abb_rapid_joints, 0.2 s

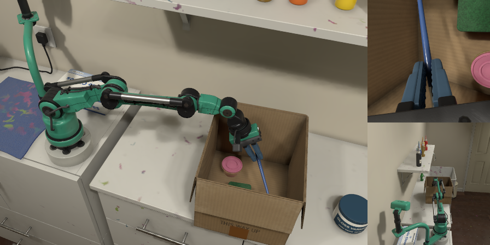R joints 37 70 87 -3 59 -98, 457 -356 132, 38 -34 -86, -78 38 -50, 8. Camera 24 -816 867, 30 64 -71, 91 -42 0
MoveAbsJ [37.2,69.7,86.6,-2.8,59.1,-97.9], vmax, fine, tool0;
g_MoveTo 7.6;

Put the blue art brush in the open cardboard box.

MoveAbsJ [38.0,75.3,89.9,0.9,60.7,-100.1], vmax, fine, tool0;
g_MoveTo 0.0;
